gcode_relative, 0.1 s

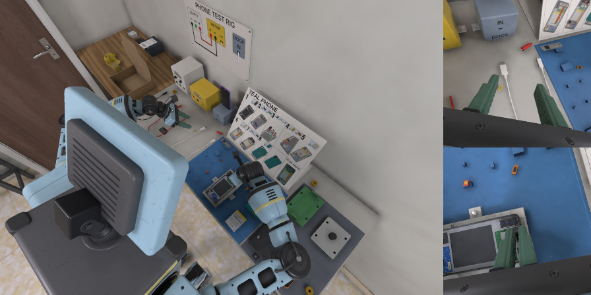R 517 -39 43, 8 46 -88, 99 -16 0, 7. L 576 306 118, 51 -44 -74, -64 -77 1, 54. Base. Camera 191 -296 945, 38 37 -85, 64 -77 -5

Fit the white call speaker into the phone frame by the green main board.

T1 G91 G1 X0.0 Y0.0 Z-1.4 A0.0 B0.0 C0.0 S4.8
